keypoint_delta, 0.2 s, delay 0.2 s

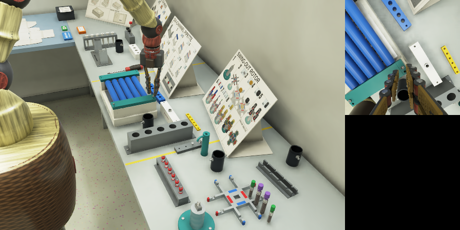R -66 740 1204, 0 100 0, 99 0 -16, 17. Base. Camera 886, 2 59 81, 100 -3 0

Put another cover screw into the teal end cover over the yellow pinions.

R516480481497500480503500521 B500500500
